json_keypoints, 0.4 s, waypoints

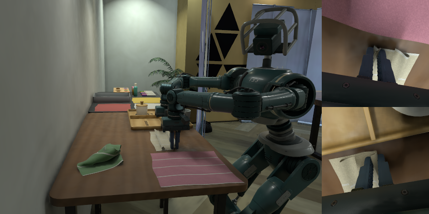R 476 -108 814, 0 -1 -100, -100 0 0, 10. L 486 117 814, 0 0 -100, 100 1 0, 9. Base. Camera 721 1064 1185, -18 -96 -21, -98 18 2
{"right": {"points": [475.8, -107.0, 933.9, 491.5, -107.7, 814.0, 461.2, -107.7, 813.9]}, "left": {"points": [485.8, 117.5, 934.1, 500.6, 117.5, 814.1, 471.4, 117.3, 814.1]}, "base": [0.0, 0.0, 0.000]}

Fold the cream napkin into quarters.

{"right": {"points": [479.6, -107.4, 946.5, 491.9, -108.0, 826.5, 466.8, -108.0, 826.5]}, "left": {"points": [489.7, 117.0, 946.6, 500.3, 117.9, 826.4, 475.7, 117.8, 826.8]}, "base": [-0.2, 0.1, 0.000]}
